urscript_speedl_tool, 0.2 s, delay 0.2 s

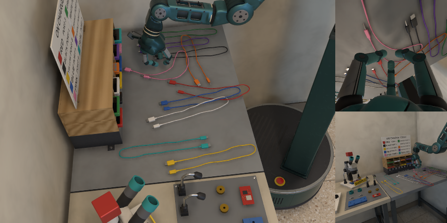R -89 989 1038, 18 97 18, 83 -25 50, 23, tips 0 -20 152, 17 10 152, -17 10 153. Base. Camera 1058, -5 78 62, 100 6 0

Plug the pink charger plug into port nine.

speedl(in_tool([0.000, -0.011, 0.025, -0.09, -0.09, 0.15]), a=5)
rq_move(215)
set_thumb([0.000, 0.000, 0.000])
set_index([0.000, 0.000, 0.000])
set_middle([0.000, 0.000, 0.000])
set_base([0.000, 0.000, 0.00])
